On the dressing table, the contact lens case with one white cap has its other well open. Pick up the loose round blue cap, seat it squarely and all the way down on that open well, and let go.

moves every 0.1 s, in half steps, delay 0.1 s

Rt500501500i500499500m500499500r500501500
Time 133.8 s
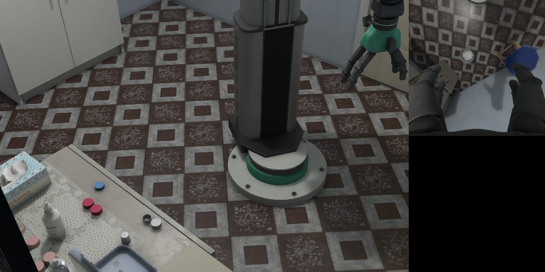C540 R603686521500600500597500524126t518426647i518574647m482574647r482426647e598625546

R488500500498508498500t500509500i500491500m500491500r500509500
R468500499497518495500t500512500i500488500m500488500r500512500
R444500498495532491500t500511500i500489500m500489500r500511500
R424498495493544489500t500508499i500490499m500490499r500510499
R410498493492552485500t500506500i500489500m500489500r500511500
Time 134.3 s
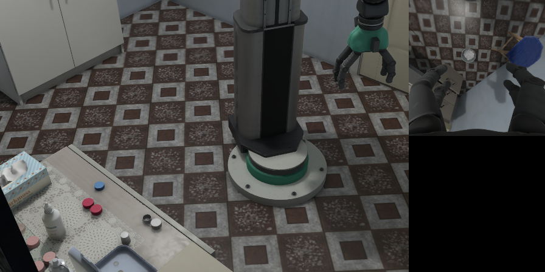C540 R589686521507600495600493496101t518441647i518558647m482558647r482442647e585625548

R400496494490558484500t500505500i500489500m500489500r500511500
R396494491490562484500t500506500i500488500m500488500r500512500
R396492491490562482500t500507500i500489500m500489500r500511500
R394492489490560482500t500508500i500489500m500489500r500511500
R396490489490560482500t500508500i500488500m500488500r500512500
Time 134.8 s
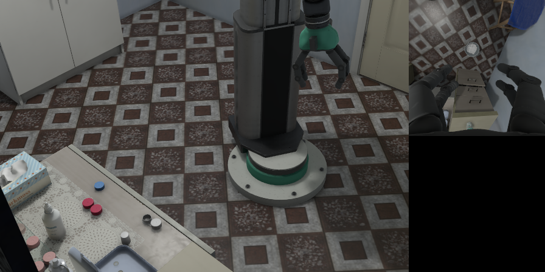C540 R563684518516597481582476448077t518450647i518543647m482543647r482457647e556625555

R396490489493560481500t500509500i500488500m500488500r500512500
R395488487493560481500t500509500i500489500m500489500r500511500
R393486485491560480500t500509500i500495500m500495500r500505500
R393484487491558479500t500512500i500496500m500496500r500504500
R393484487491556479500t500501500
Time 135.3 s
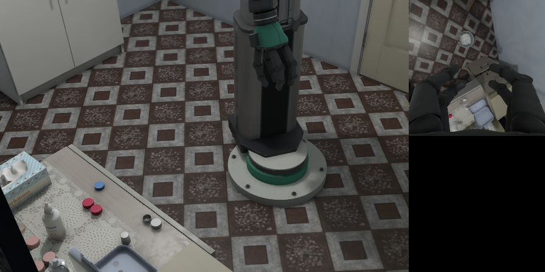C540 R530680513519590461528457414048t518466647i518530647m482530647r482470647e530625560

R393484487489556478500t500503499i500491498m500491498r500509498
R393482487489556476500t500504500i500499500m500499500r500501500
R389480486489556476500t500505499i500497499m500497499r500503499
R389480486489554476500t500508499i500493498m500493498r500506498
R389480488488552474500t500501500i500501500m500501500r500499500
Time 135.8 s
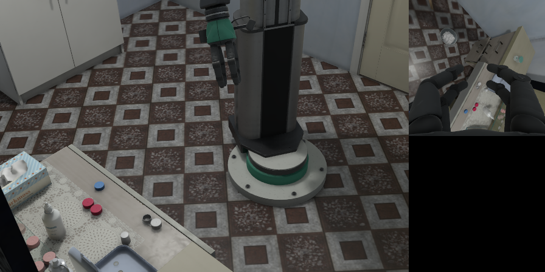C540 R502675509514582445476449417038t518470646i518525646m482525646r482475646e506624565

R389478488486552474500t500501501i500504501m500504501r500496501
R387478488486552474500
R387476488486550472500
R387476488486548472500r500499500
R386474490484546471500
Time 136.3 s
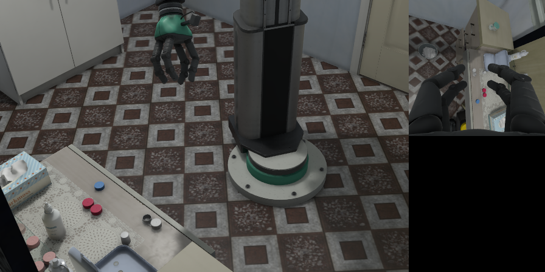C540 R467668505503570429425455452041t518471647i518528647m482528647r482472647e483625568

R384474492484546471500
R382474491484546469500
R384474492482544469500
R386472494480542469500
R386472494480542469500
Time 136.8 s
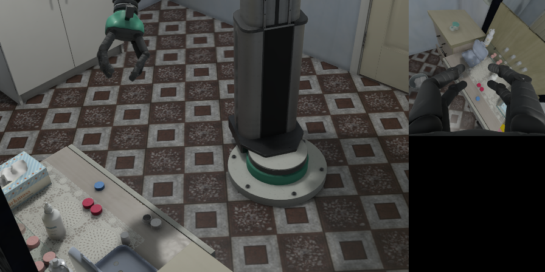C540 R437661503492559420404475491041t518471647i518528647m482528647r482472646e460625570

R392474495480538471500
R404476496482532473500
R424480497485526480500
R446486498490518486500
R470492498493510491500
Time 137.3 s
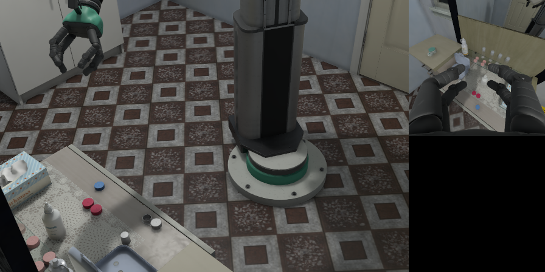C540 R412655502481549415402499522041t518471647i518528647m482528647r482472646e444625570

R488496498
hold
hold
hold
R502504500
R500510500
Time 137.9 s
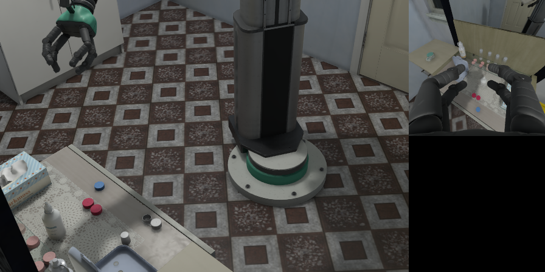C540 R412655502481549415403500522041t518471647i518528647m482528647r482472646e443625570

R500518500e502518500
R500526500e502524500
R500532500e502530500
R500536500e502536500
R500542500e502540498
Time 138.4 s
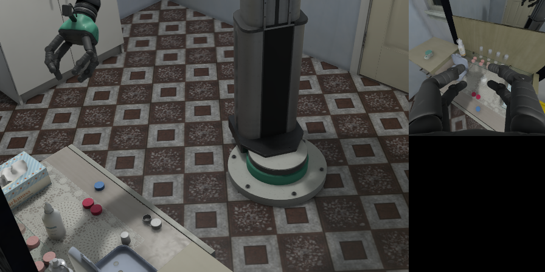C540 R412663502481549415403500522041t518471647i518528647m482528647r482472646e443632570

R500550500e500542498
R500556500e501544496
R500554500e501542496
R500550500e500542498
R500550500e500542498
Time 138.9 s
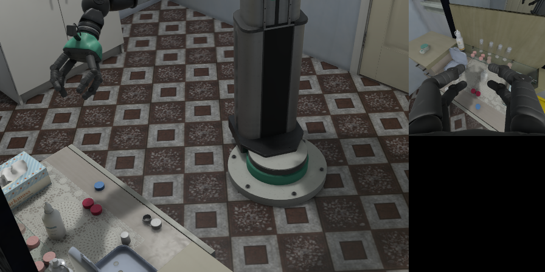C540 R412677502481550416403500522041t518471647i518528647m482528647r482472646e442645570

R500548500e502542498
R500550500e502542498
R500550500e500542498
R500550500e502542498
R500550500e502542498
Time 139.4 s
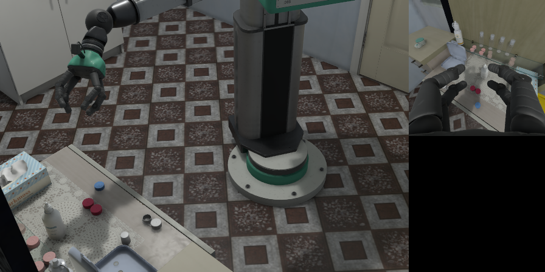C540 R412690502481550416403500522041t518471647i518528647m482528647r482472646e442657570

R500550500e502542498
R500550500e502542498
R500546500e502542500
R500548500e502542500
R500550502e502542500
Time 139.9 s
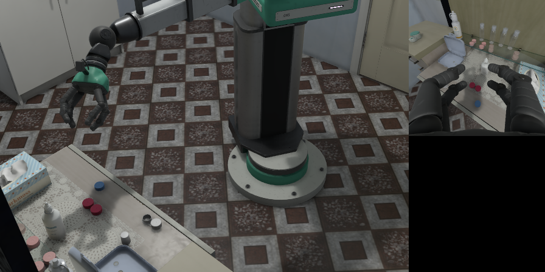C540 R412701502481550416403500522041t518471647i518528647m482528647r482472646e442670570

R500550500e502542498
R500550500e500542498
R500550500e500542498
R500550500e500542498
R500550500e502542498
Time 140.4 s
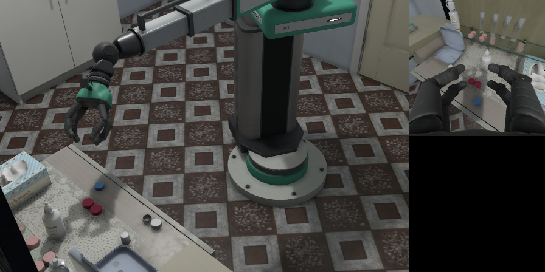C540 R412713502481550416403500522041t518471647i518528647m482528647r482472646e442682570

R500548500e502542500
R500546500e502542500
R500548500e500542500
R500550500e500542498
R500550500e500542498
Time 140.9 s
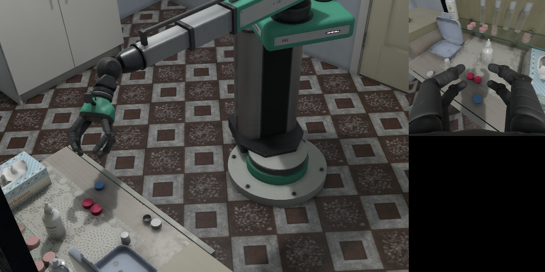C540 R412726502481550416403500522041t518471647i518528647m482528647r482472646e442695570

R500548500e502542500
R500548500e500542500
R500550500e500542498
R500550500e500542498
R500548500e502542500
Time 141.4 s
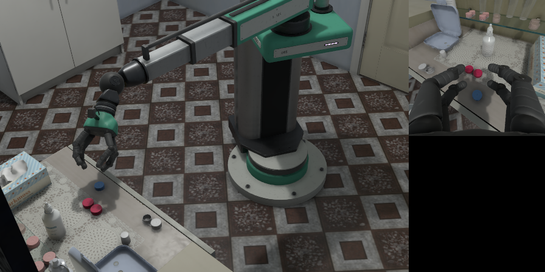C540 R412740502481550416403500522041t518471647i518528647m482528647r482472646e442707570

R500544500e502542502
R500536500e501542504
R500530500e502534502
R500520500e502522500
R500512500e502512500
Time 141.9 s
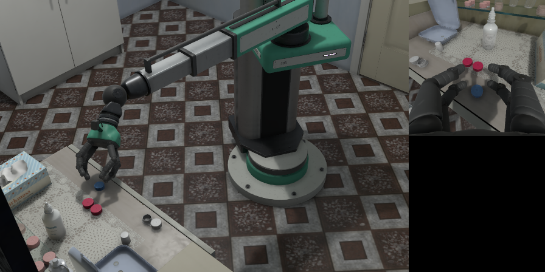C540 R412747502481549415403500522041t518471647i518528647m482528647r482472646e443718570

R500506502
hold
R500500500
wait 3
R500504500502500500500
R500508500504500499500
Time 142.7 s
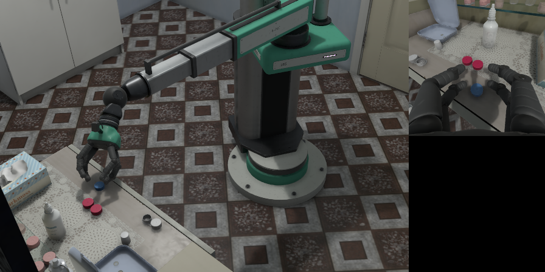C540 R412748502481549415403500522041t518471647i518528647m482528647r482472646e443718570

R502510500504500499500
R502510500506500499500
R502510500506500499500
R500510500506500499500
R500510500506500499500
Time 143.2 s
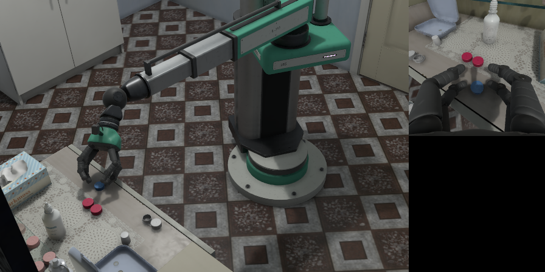C540 R412751502481553418403500522041t518471647i518528647m482528647r482472646e442718569

R500510498506500499500
R500510498506500499500
R500510498504500499500
R498510498506500499500
R498510500506500499500
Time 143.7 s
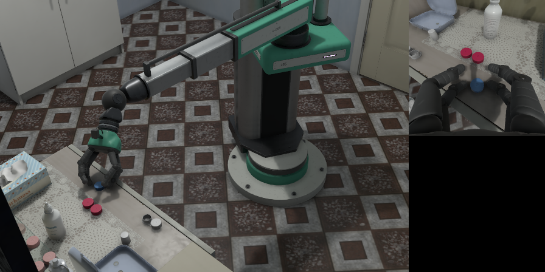C540 R412754502482559421403500522041t518471647i518528647m482528647r482472646e442718566

R500510500506500499500
R500500500500500500500
hold
hold
R500500500500500500500
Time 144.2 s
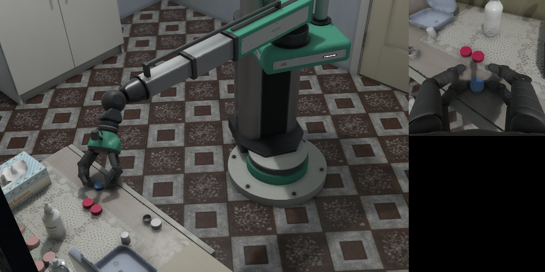C540 R412754502482559421403500522041t518471647i518528647m482529647r482472647e442718566

Rr500499501
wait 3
R500498500m500499500
hold
hold
R498498500500498500500t500508500i500492500m500493500r500508500
R498500502t500505500i500497500m500497500r500503500
Rt500505499i500493499m500493499r500508498
Rt500508497i500487496m500487496r500513496
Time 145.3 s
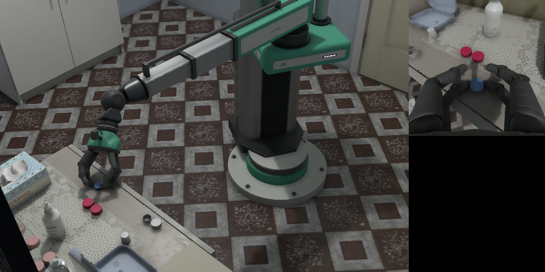C540 R412754502483558421402500521031t518477647i518524647m482524647r482476647e441718567

Rt500510497i500485496m500485496r500515496
hold
hold
Rr500512496
R500498500
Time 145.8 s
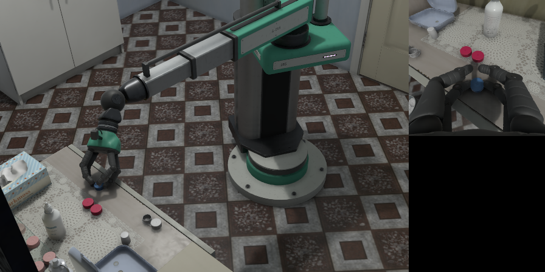C540 R412754502483558421402500521007t518487644i518509643m482520646r482480646e441718567

R502488502494500501500
R502478502488498502500
R511472495484496502500
R522470485482492499500
R534476471485486494500
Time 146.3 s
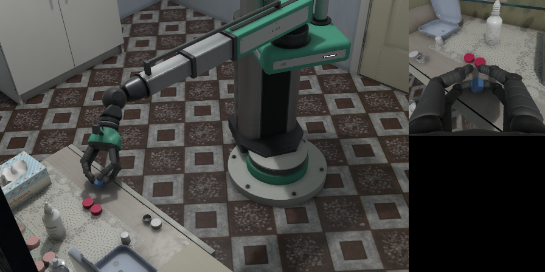C540 R415748500485549414402501518006t518487644i518509643m482520646r482480646e443718569

R544484460489482490500
R551490451493480489500
R554494447496478487500
R554498445498478486500
R557500443502476486500
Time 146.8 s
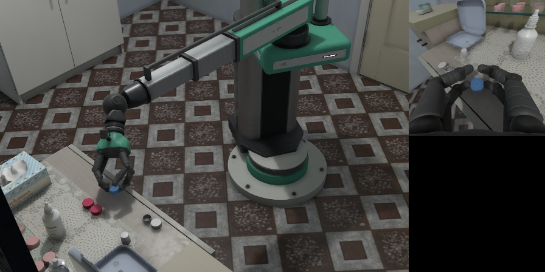C540 R431745485510544411401515497006t518487644i518509643m482520646r482480646e443718559

R557502441504476486500
R555504443506478489500
R552506447506480489500
R543508454507482491500
R533508464507486495500
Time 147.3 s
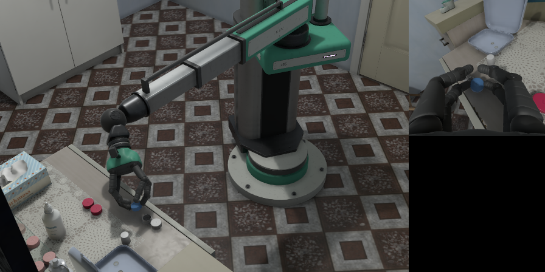C540 R445747472530547417405524480006t518487644i518509643m482520646r482480646e443718541

R524506475505490497500
R514504488504494499500
R505502497502498498500
R500500500
hold
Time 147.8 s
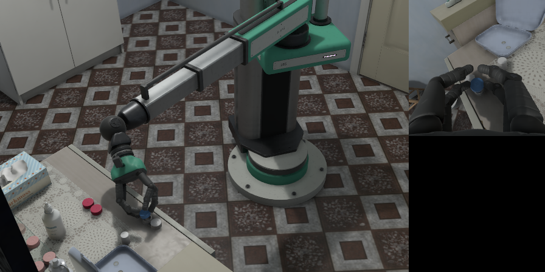C540 R448748469534548420407527476006t518487644i518509643m482520646r482480646e444718536

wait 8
R500502500502500502500
R498508500504500503500
R498510498506500501500
R500510498506500501500
R502508500504500503500
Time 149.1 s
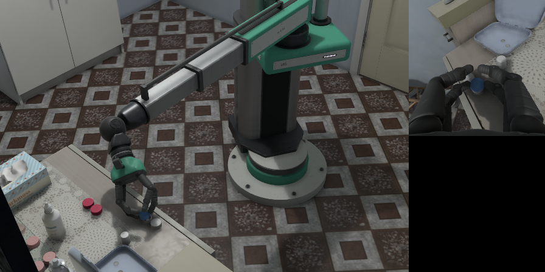C540 R448750468534551421406527477006t518487644i518509643m482520646r482480646e444718535

R502506500504500503500
R504504501
R504504501502498502500
R506502503499496508500
R506502503494490517500
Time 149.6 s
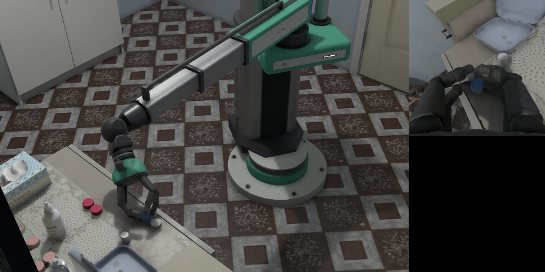C540 R449751468533554423406525477006t518487644i518509643m482520646r482480646e445718535

R508502503490482525500
R506504501490480527500
R506504501493484523500
R504506501498490516500
R502506498501494510500
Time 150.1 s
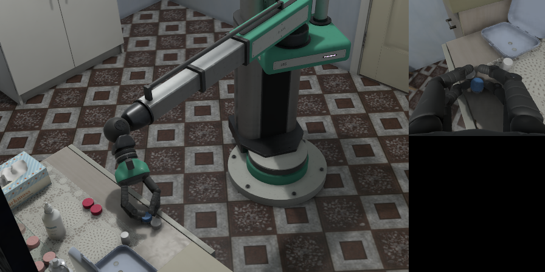C540 R451752469533555423408502462006t518487644i518509643m482520646r482480646e447718535

R500504498
R500502500
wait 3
Rt500497501i500504501m500492498r500508498
Rt500492502i500511503m500499500r500501500
Rt500488503i500515504m500505501r500495501
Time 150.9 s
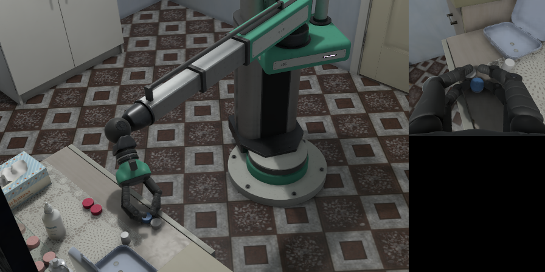C540 R451753469532557424408499460013t518484645i518513644m482520646r482480646e447718534

Rt500490502i500513503m500506501r500494501
Rm500506500r500494500
Rm500503500r500497500
Ri500502500
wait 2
R500496500
